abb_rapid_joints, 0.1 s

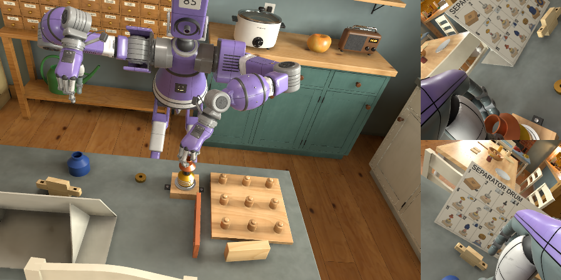R joints 151 78 -83 116 -94 92 -137, 458 -329 307, 0 0 -100, 100 -9 0, 23, tips 15 21 124, 16 73 125, 6 44 74, -10 40 66. L joints -39 142 72 108 80 -50 41, 543 41 148, 0 0 -100, -81 58 1, 22, tips 15 -26 124, 24 -64 125, 7 -63 125, -10 -43 56. Torso joints 362. Base. Camera 1346 -18 888, -77 12 -62, 3 99 14
T_ROB_R: MoveAbsJ [150.9,77.6,-83.3,116.4,-94.0,92.5,-137.4], vmax, fine, tool0;
T_ROB_R: g_MoveTo 22.6;
T_ROB_R: Set_thumb [14.9,20.7,124.2];
T_ROB_R: Set_index [15.6,72.9,125.2];
T_ROB_R: Set_middle [6.5,43.6,74.3];
T_ROB_R: Set_ring [-9.9,40.1,65.9];
T_ROB_L: MoveAbsJ [-39.1,141.8,72.4,108.2,79.7,-50.5,41.2], vmax, fine, tool0;
T_ROB_L: g_MoveTo 22.4;
T_ROB_L: Set_thumb [15.0,-26.2,124.3];
T_ROB_L: Set_index [23.7,-63.9,125.5];
T_ROB_L: Set_middle [6.6,-63.2,125.4];
T_ROB_L: Set_ring [-10.1,-42.6,56.0];
Set_torso [362.0];
Set_base [0.0,0.0,0.0];

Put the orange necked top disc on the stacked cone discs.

T_ROB_R: MoveAbsJ [150.9,77.6,-83.3,116.4,-94.0,92.4,-137.5], vmax, fine, tool0;
T_ROB_R: g_MoveTo 22.7;
T_ROB_R: Set_thumb [15.1,20.7,124.2];
T_ROB_R: Set_index [15.5,72.4,125.1];
T_ROB_R: Set_middle [5.7,43.8,73.8];
T_ROB_R: Set_ring [-9.9,40.1,66.1];
T_ROB_L: MoveAbsJ [-41.6,142.0,71.0,108.7,75.4,-48.5,43.6], vmax, fine, tool0;
T_ROB_L: g_MoveTo 7.6;
T_ROB_L: Set_thumb [16.0,-37.8,121.2];
T_ROB_L: Set_index [22.6,-56.9,123.5];
T_ROB_L: Set_middle [6.2,-59.1,123.3];
T_ROB_L: Set_ring [-10.1,-42.6,55.9];
Set_base [0.0,-0.1,0.0];
